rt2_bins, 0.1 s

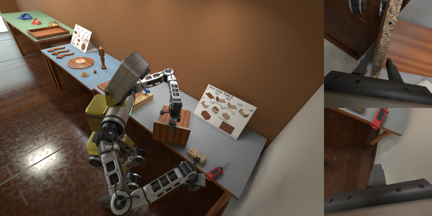R 528 -317 938, 43 13 -90, 90 -17 40, 0. L 379 83 914, 0 0 -100, 12 99 0, 45. Base. Camera 305 -711 1780, -1 75 -66, 99 10 9

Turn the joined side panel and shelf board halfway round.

0 128 128 128 128 128 128 255 128 128 119 128 126 128 165 128 128 128
